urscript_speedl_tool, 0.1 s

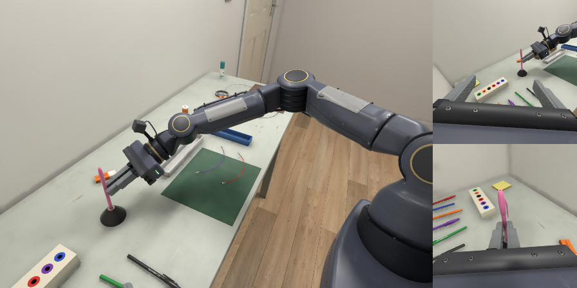R -220 459 413, -72 45 -53, -60 0 80, 7. L -133 317 100, -53 28 80, 85 24 47, 110. Camera 561, 4 60 80, 100 -7 0

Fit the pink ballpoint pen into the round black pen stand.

speedl(in_tool([-0.025, 0.000, 0.013, 0.00, 0.00, 0.00]), a=5) # right
rq_move(255) # right
speedl(in_tool([0.000, 0.000, 0.000, 0.00, 0.00, 0.00]), a=5) # left
rq_move(0) # left
